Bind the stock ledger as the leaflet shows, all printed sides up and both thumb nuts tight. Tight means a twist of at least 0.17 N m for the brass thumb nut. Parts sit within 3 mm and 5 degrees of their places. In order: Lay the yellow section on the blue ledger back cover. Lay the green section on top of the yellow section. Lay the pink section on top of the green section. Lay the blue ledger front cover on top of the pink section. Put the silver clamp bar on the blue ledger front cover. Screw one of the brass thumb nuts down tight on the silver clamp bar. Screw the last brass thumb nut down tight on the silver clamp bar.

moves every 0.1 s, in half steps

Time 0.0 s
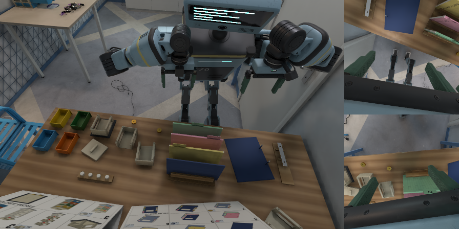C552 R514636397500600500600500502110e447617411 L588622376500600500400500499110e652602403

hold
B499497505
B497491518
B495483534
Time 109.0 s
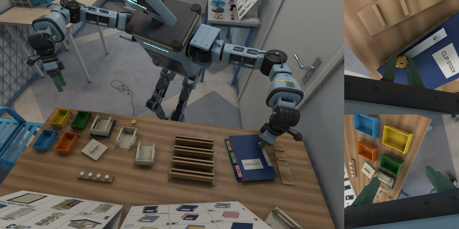C552 R372660417516591462462541583100e370608515 L613689355500600500427499431022e626629431

hold
hold
hold
L500500500502502499518
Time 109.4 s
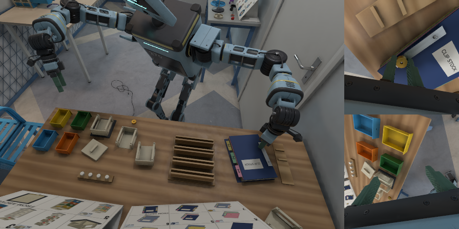C552 R372660417516591462462541583100e370608515 L613689355500600500426500433025e626629431

hold
L500500500
hold
L500496500500500500505
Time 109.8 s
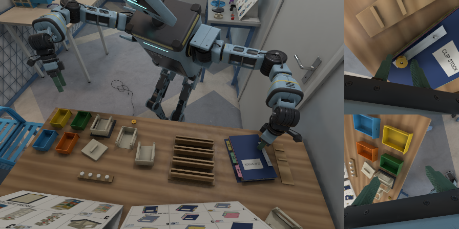C552 R372660417516591462462541583100e370608515 L613689355500600500425500434045e626629431

L500480500
L500462500
L500446500
L500440500
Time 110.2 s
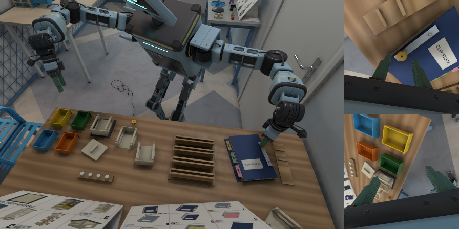C552 R372660417516591462462541583100e370608515 L613679355500600500425500434045e626628431

L500462500
L500488500
hold
hold
L469494509506472504500
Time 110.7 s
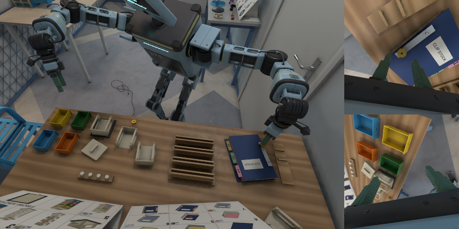C552 R372660417516591462462541583100e370608515 L613676355500600500425500434045e626628431

L436488518513442508500
L411494524518436509500
L398500529518440509500
L392504531518446509500
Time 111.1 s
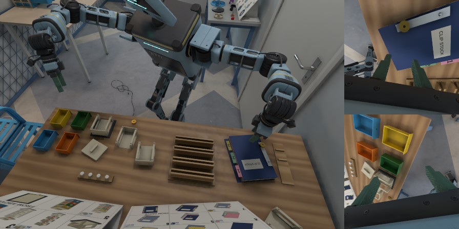C552 R372660417516591462462541583100e370608515 L595675360492599510461506408045e624629427

L392504529515450507500
L389506528516454505500
L390508530516458505500
L390508530517460507500
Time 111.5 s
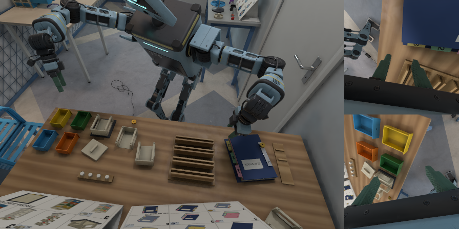C552 R372660417516591462462541583100e370608515 L571676366483597518494517402045e621631422

L392506529518460504500
L393506528518462502500
L392506529518464502500
L392506529518464502500
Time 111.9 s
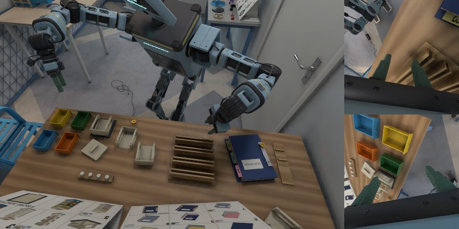C552 R372660417516591462462541583100e370608515 L547677373475594524521530407045e615636414

L392504529516466499500e459522455
L393504528516468497500
L393502526513468495500
L393504526510468492500
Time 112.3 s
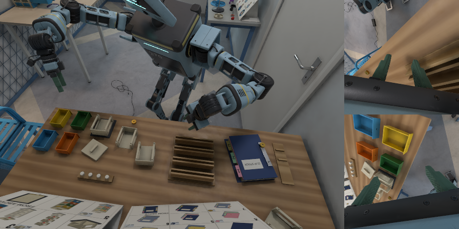C552 R372660417516591462462541583100e370608515 L523678379471591528544539419045e605641403

L395502526507470489500
L395504526504468486500
L395506526501466485500e412510454
L397506525497466484500e407504458
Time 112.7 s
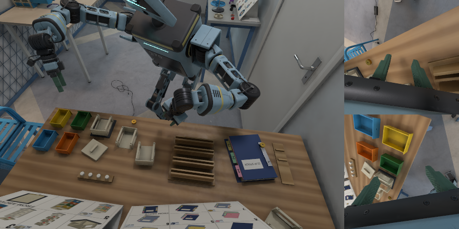C552 R372660417516591462462541583100e370608515 L500679385474593525566536434045e587645392

L398508524496464482500e398504463
L398510524495460480500e390500468
L398512523493458479500
L400516522490454478500
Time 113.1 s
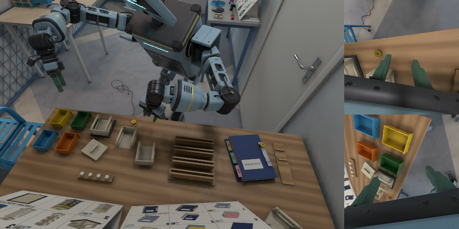C552 R372660417516591462462541583100e370608515 L478681390482597514587522455045e563645385

L402518521488450477500
L415522519487444475500
L436526516487442475500
L465518508490462484500
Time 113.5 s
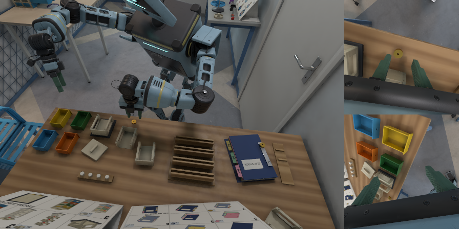C552 R372660417516591462462541583100e370608515 L459686395498600502600502493045e536644386

hold
hold
L502500499501500502500
L500504500501500502493
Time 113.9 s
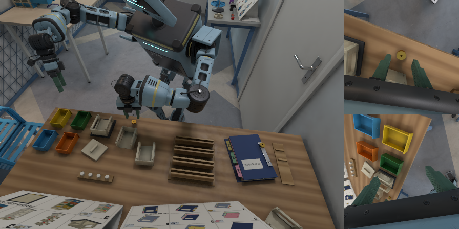C552 R372660417516591462462541583100e370608515 L458687395500600500600500499045e534644386

L502520499
L503538497
L503542497
L501532497
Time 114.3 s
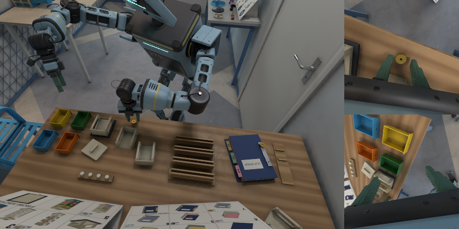C552 R372660417516591462462541583100e370608515 L458693394500600500600500499038e535647386

L500522500
L500512500
hold
L500502500
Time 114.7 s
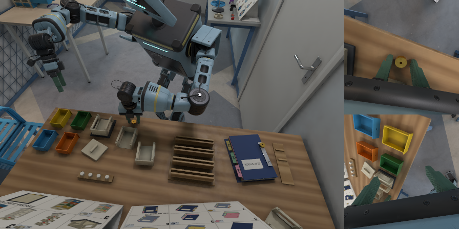C552 R372660417516591462462541583100e370608515 L458697394500600500600500499038e535649387

L500500500501500502462
hold
L500500500
hold
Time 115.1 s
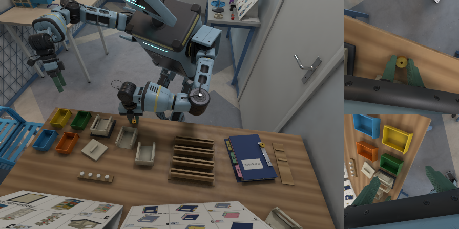C552 R372660417516591462462541583100e370608515 L458697394499600500600501499023e536649387

hold
hold
L500466500
L506436498500496500500
L536440488499482503500
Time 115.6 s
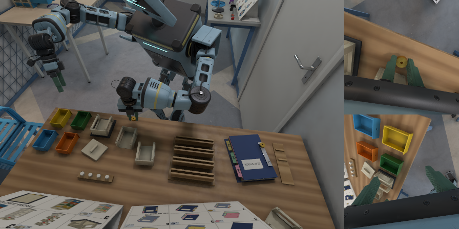C552 R372660417516591462462541583100e370608515 L459688394498600500600502502023e536646386

L573466477499468503500e578484488
L595480469499466504500e600490491
L599486468499470504500e605492498
L599490468501474502500
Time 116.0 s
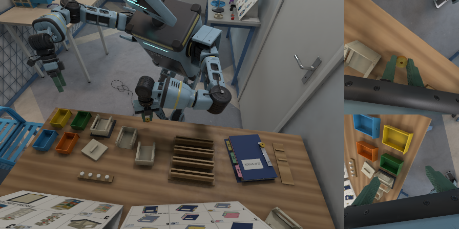C552 R372660417516591462462541583100e370608515 L480684387495600498597505526023e556643384

L596492467501476502500
L596492465501476502500
L598494466499476504500
L598494466499476504500
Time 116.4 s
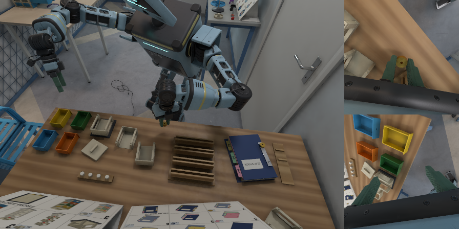C552 R372660417516591462462541583100e370608515 L501682380493600497590508543023e578642389

L598494464501476504500
L597494462501476504500
L597496462501474504500
L597494462501472504500
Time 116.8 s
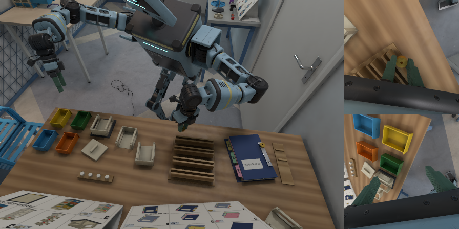C552 R372660417516591462462541583100e370608515 L523681371490599496580510560023e598640398

L596496460501472504500
L594494459501470504500
L593496457502466506500
L595494457502464506500
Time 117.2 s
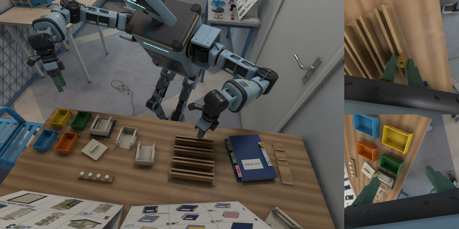C552 R372660417516591462462541583100e370608515 L544680362487599495562512577023e611637409

L594494455502460506500
L592494454504454507500
L591492452506446506500
L593492451508440504500
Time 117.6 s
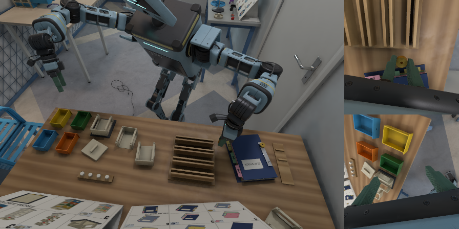C552 R372660417516591462462541583100e370608515 L564679352484599494529511595023e618634417

L592492454507436502500
L593490457508434497500
L596490460509432495500
L600494464509434495500
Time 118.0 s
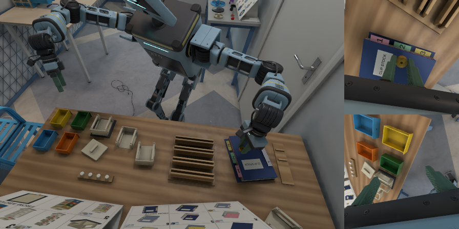C552 R372660417516591462462541583100e370608515 L585677342489599494479504598023e619634418

L601496467508436493500
L602498471508436493500
L599502474509434490500
L586510479509434490500
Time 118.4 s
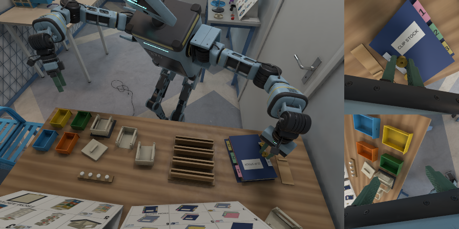C552 R372660417516591462462541583100e370608515 L607677336496600497434500576023e616635414

L568516483509438490500
L539512491506462494500
hold
L500498500499498498500
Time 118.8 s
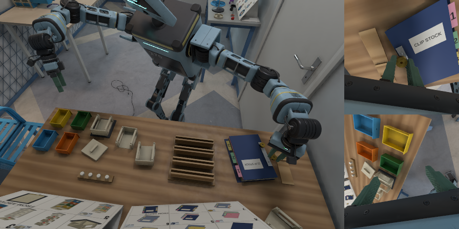C552 R372660417516591462462541583100e370608515 L614679334500600500419500558023e613636411

hold
L498500501
L498502501500502500500
hold
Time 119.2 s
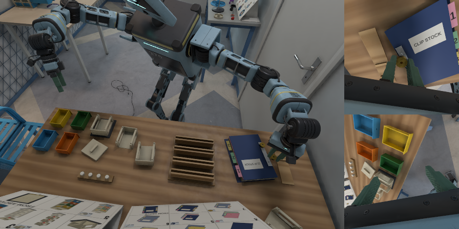C552 R372660417516591462462541583100e370608515 L614679335500600500419500558023e613636411

L500502500
L500518500
L499534498
L499532498
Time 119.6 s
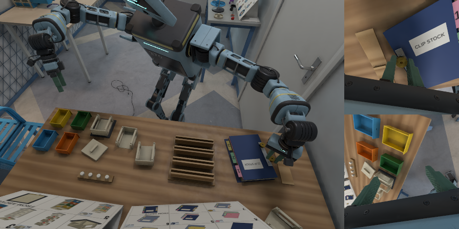C552 R372660417516591462462541583100e370608515 L614684334500600500419500558023e613637411

L500520500
L501512502
L500508500
L500510500
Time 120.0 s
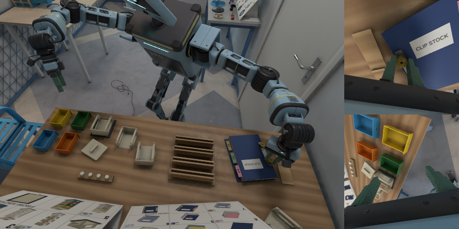C552 R372660417516591462462541583100e370608515 L614686334500600500419500558023e614637412

L500514500
hold
hold
hold
L500504500500544500500
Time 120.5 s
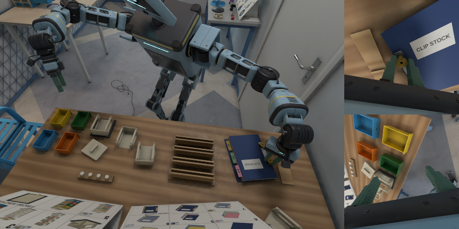C552 R372660417516591462462541583100e370608515 L614687335500600500419500558023e614637412

L500504500500588500500
L500504500500604500500
L500504500500606500500
L500504500500606500500
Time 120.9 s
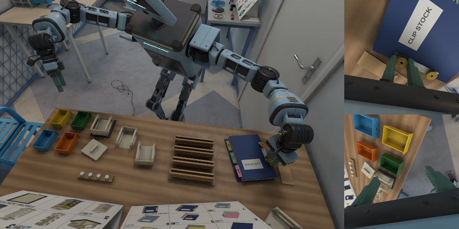C552 R372660417516591462462541583100e370608515 L614687335500600500477500597023e614637412

L500504500502608499500
L500504500502608499500
L500504500500606500500
L500504500500606500500
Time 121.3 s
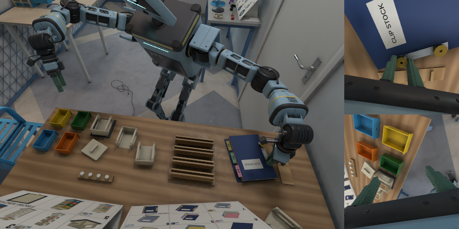C552 R372660417516591462462541583100e370608515 L614687335500600500554500584023e614638412

L500504500500606500500
L500502500500606500500
L499502498502606499500
L499502498502606499500
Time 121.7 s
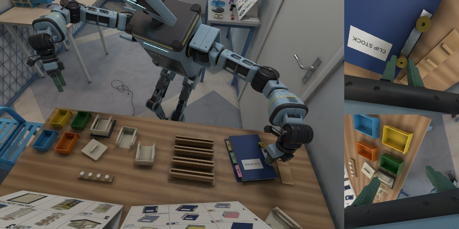C552 R372660417516591462462541583100e370608515 L614688335500600500598500521023e614638412

L500502500500606500500
L500502500500606500500
L500502500501606502500
L500502500501606502500
